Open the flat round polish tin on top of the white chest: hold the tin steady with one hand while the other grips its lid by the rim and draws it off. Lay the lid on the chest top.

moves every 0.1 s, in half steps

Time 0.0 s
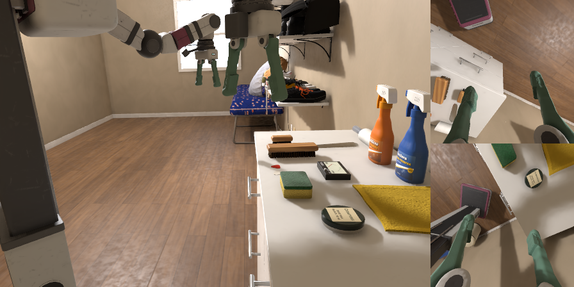C517 R519520379500600500564500423100e515438326 L494530539500600500436500577100e450491499

hold
R515510500500504500500
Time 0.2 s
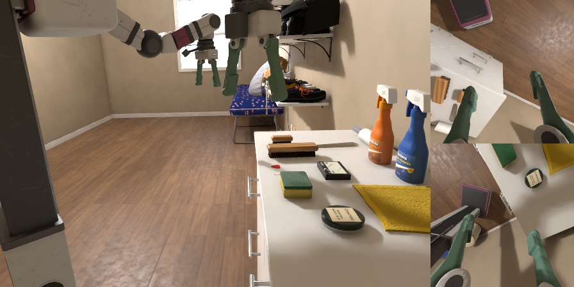C517 R519521379500600500564500423100e515438326 L494530539500600500436500577100e450491499

R533526501500510500500
R549540502500518500500
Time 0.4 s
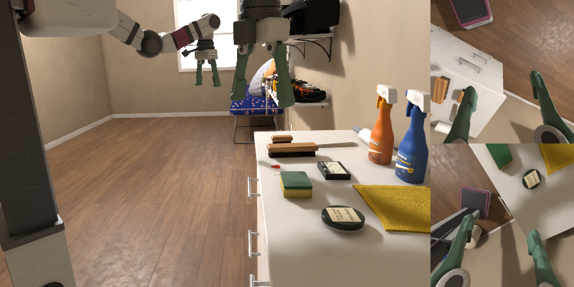C517 R522523379500600500561500421100e513450323 L494530539500600500436500577100e450491499

R565552500500526500500
R574560502500530500500
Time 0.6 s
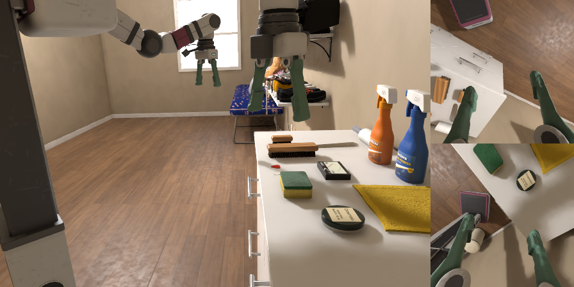C517 R531530379499600501551501414100e512465323 L494530539500600500436500577100e450491499

R578562503498534499500
R580562504499538498500
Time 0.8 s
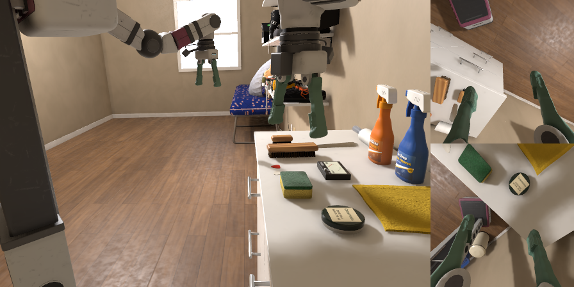C517 R538535379499600500543501410100e511477327 L494530539500600500436500577100e450491499

R578564503499538498500
R576566503499538498500
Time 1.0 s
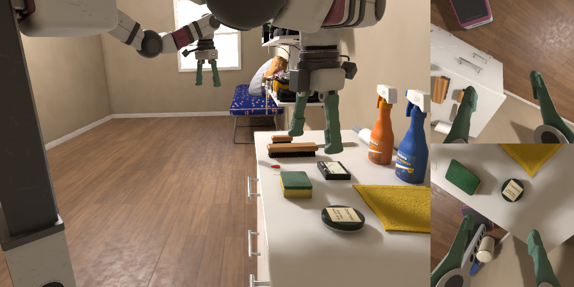C517 R548544380499600500526501403100e512485332 L494530539500600500436500577100e450491499

R572570502499538498500
R565574500499536498500
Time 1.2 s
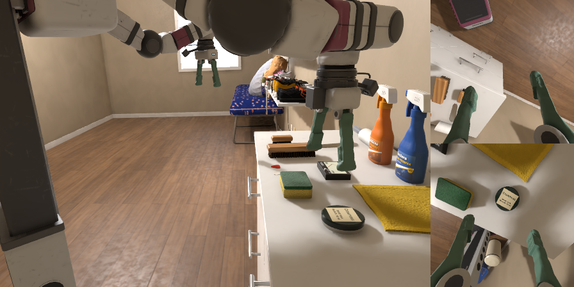C517 R555552381498600500512500401100e513492338 L494530539500600500436500577100e450491499

R554580501499532496500
R539580501499528496500
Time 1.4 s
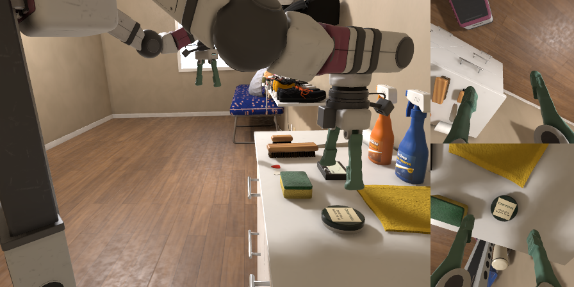C517 R561561381498600500501500400100e514496344 L494530539500600500436500577100e450491499

R521568498499522496500
R507550496499516496500
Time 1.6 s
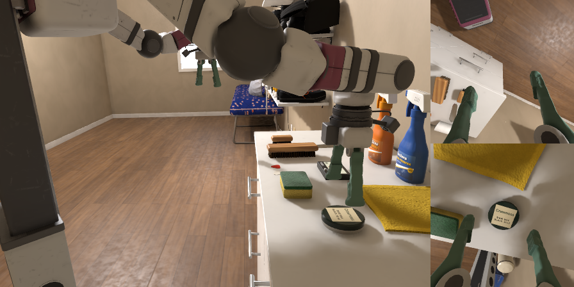C517 R562568381499600500493500400100e514499348 L494530539500600500436500577100e450491499

R503524497
hold
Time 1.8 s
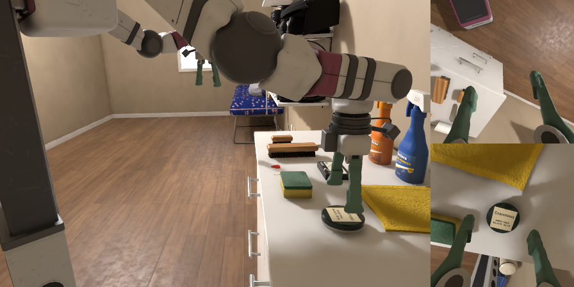C517 R562570381500600500491500400100e514501349 L494530539500600500436500577100e450491499

hold
hold
R500500500500500500500
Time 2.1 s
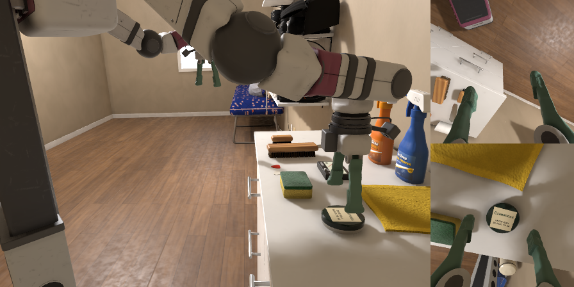C517 R562570381500600500491500400100e513501349 L494530539500600500436500577100e450491499

R500500500500500500493
R501514498
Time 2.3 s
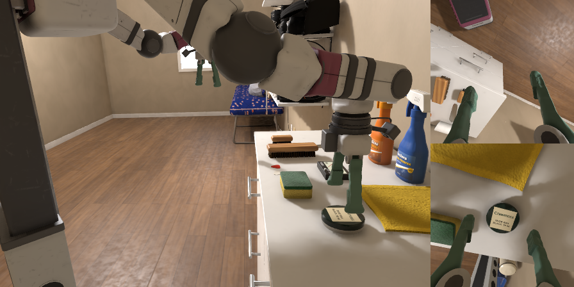C517 R562570380500600500491500400100e513501349 L494530539500600500436500577100e450491499

R502532499
R502538499
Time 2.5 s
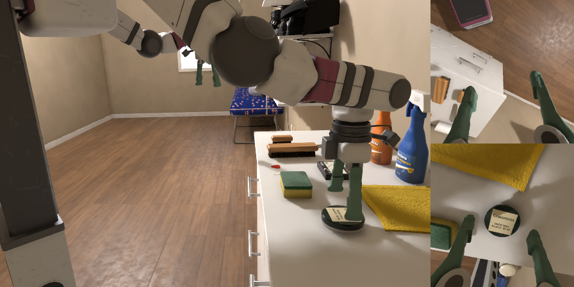C517 R563574380500600500491500400099e513502351 L494530539500600500436500577100e450491499

R501534498
R500528500
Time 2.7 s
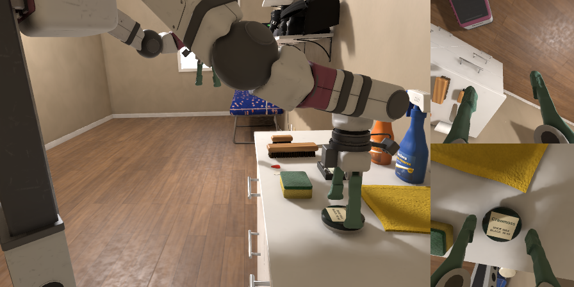C517 R563578380500600500491500400093e513503353 L494530539500600500436500577100e450491499

R500518500
R500510500
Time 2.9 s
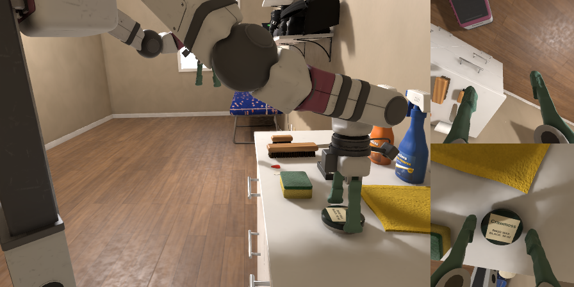C517 R563580380500600500491500400093e513504354 L494530539500600500436500577100e450491499

R500508500
hold
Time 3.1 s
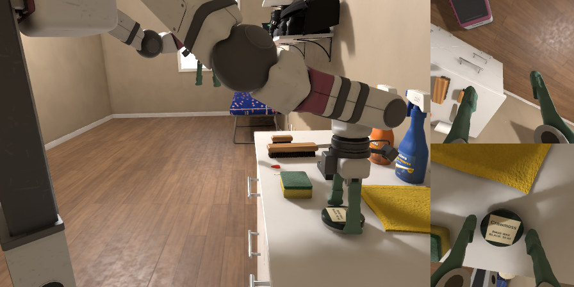C517 R563581380500600500491500400093e513504355 L494530539500600500436500577100e450491499

hold
R500500500500500500460
R498500499500500500460
R500500500500500500460
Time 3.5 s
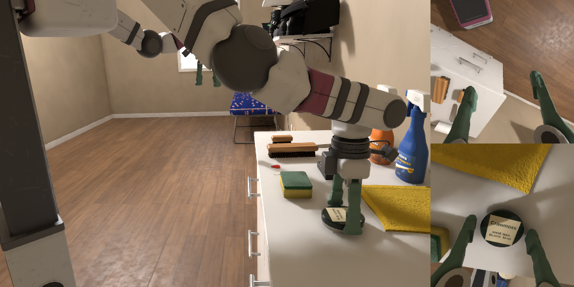C517 R563581380500600500491500400093e513504355 L494530539500600500436500577100e450491499

hold
R500500500500500500460
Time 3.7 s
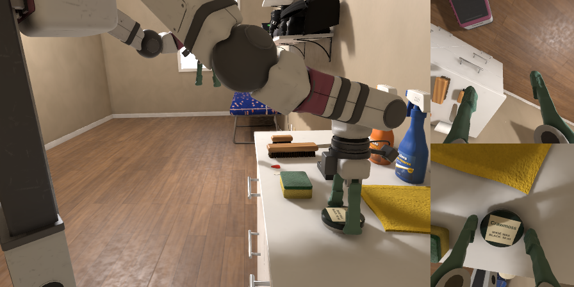C517 R563581380500600500491500400085e513504355 L494530539500600500436500577100e450491499

R500500500500500500460
R498500499500500500490
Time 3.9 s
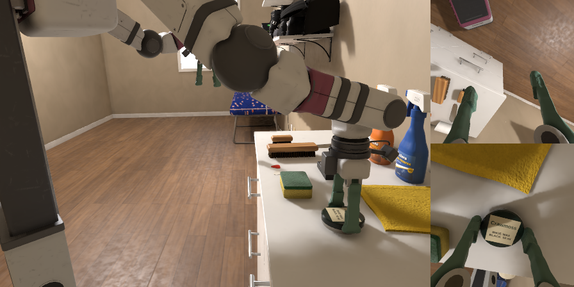C517 R563581380500600500491500400077e513504355 L494530539500600500436500577100e450491499

R498500499500500500490
R500500500500500500490
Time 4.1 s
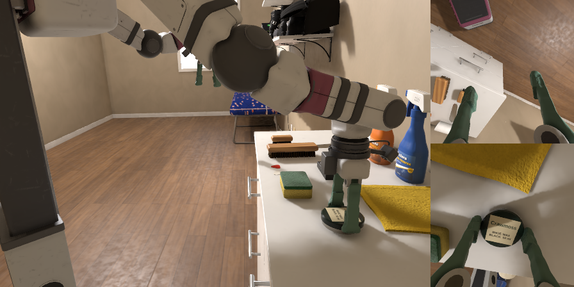C517 R563581380500600500491500400077e513504355 L494530539500600500436500577100e450491499

hold
hold
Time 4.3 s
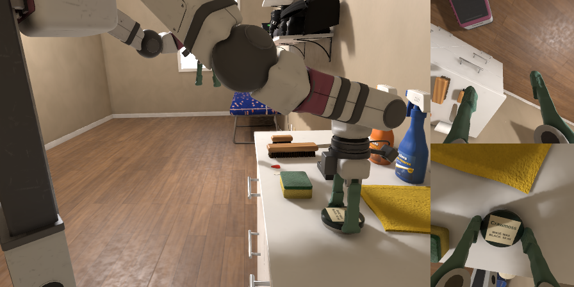C517 R563581380500600500491500400076e513504355 L494530539500600500436500577100e450491499

hold
hold
hold
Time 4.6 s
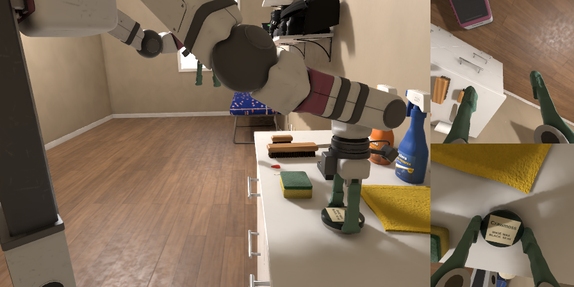C517 R563581380500600500491500400076e513504355 L494530539500600500436500577100e450491499

R500468500 L521510479490488493500
R499436504502498501500 L542520456480474484500
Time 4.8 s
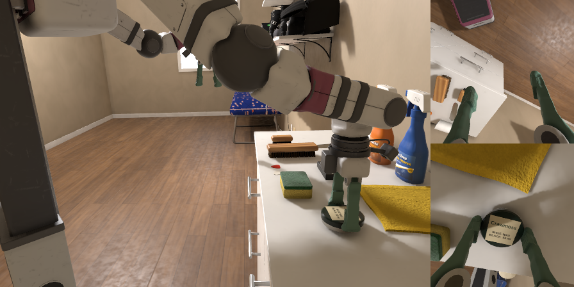C517 R563580380500600500491500400076e513503353 L494531539501600499435501576100e450491499

R496416515506492500500 L553520438474466482500
R491412531511488499500 L556518428468462482500
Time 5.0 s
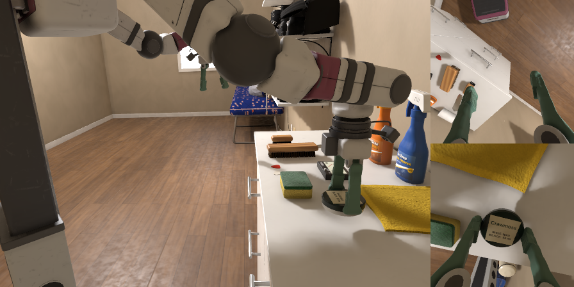C517 R563569382501600502494502400076e513501349 L501534531509599488425515564100e451492498

R485420552513486499500 L557514425465460484500
R480432569515484500500 L554510426463460485500
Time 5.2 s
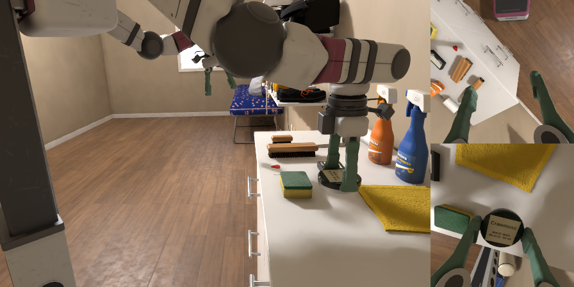C517 R562562385501600505498505400076e514498347 L506535525516597480419524553100e451493496

R478446583515482500500 L552504427460462489500
R478458592515482500500 L547500428459464492500
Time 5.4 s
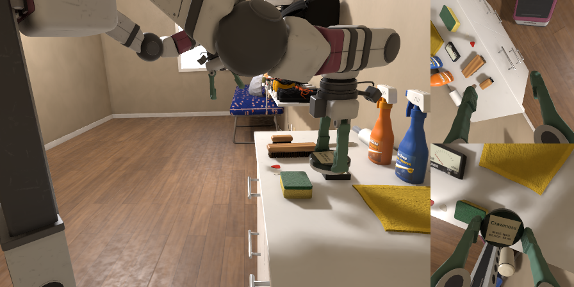C517 R559554396501599512506512401076e515498348 L513536514526591467413537532100e451494495

R477464595516480501500 L545494428455464496500
R475466595517480499500 L543488429454466500500
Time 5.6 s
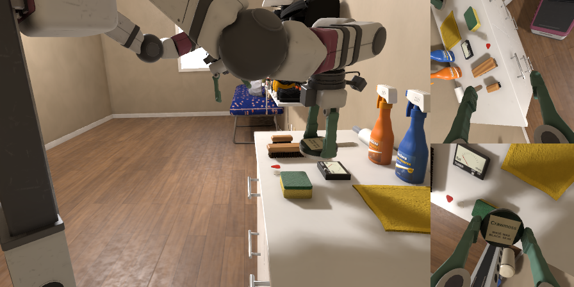C517 R556550406500598518513518402076e516500353 L519536506533584456410542513100e451495493

R476466593517480499500 L538484432454468501500
R476466593517480499500 L536480433453470503500
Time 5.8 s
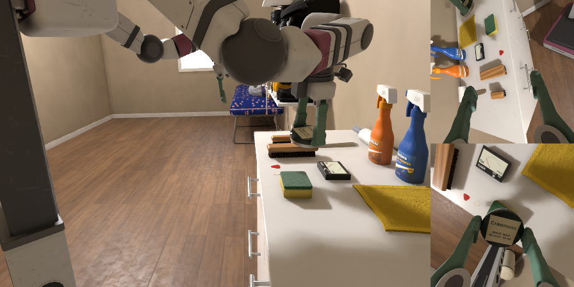C517 R554547416499597524521523405076e517502358 L523534499538576447409542495100e452496492

R476466593517480499500 L533476435453472505500
R476466593517482499500 L530474438452472509500
